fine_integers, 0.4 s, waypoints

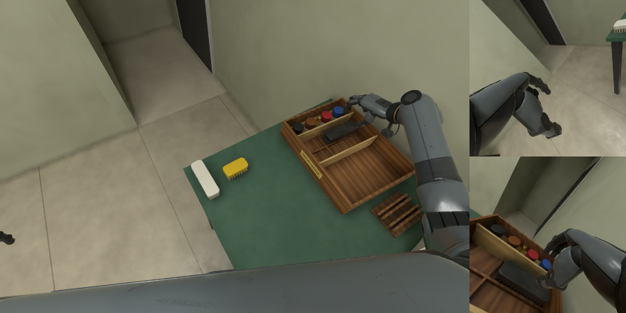R 620 -486 135, 31 11 -94, 88 34 33, 51, tips 17 13 124, 27 80 125, 6 80 125, -13 40 67. L 232 508 208, 0 1 -100, -100 -8 0, 46, tips 16 -4 123, 27 -88 125, 6 -44 75, -13 -40 66. Base. Head -6 58. Camera 119 -7 743, 52 -5 -85, -10 -100 0
61980,-48601,13491,16489,24086,3974,5055,1703,1305,12374,2654,7975,12480,560,8045,12490,-1307,3988,6661,23183,50806,20818,-22981,21305,120,4555,1636,-392,12327,2732,-8808,12494,560,-4387,7462,-1313,-4043,6643,0,0,0,-993,10176

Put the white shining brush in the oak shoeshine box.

59415,-38343,16293,14824,27445,476,5074,1706,1211,12375,2631,8139,12480,560,8066,12484,-1326,3982,6600,23146,50830,20813,-22982,21304,113,4538,1649,-399,12330,2726,-8788,12488,560,-4422,7432,-1334,-4041,6566,-1,-1,1,-965,10176
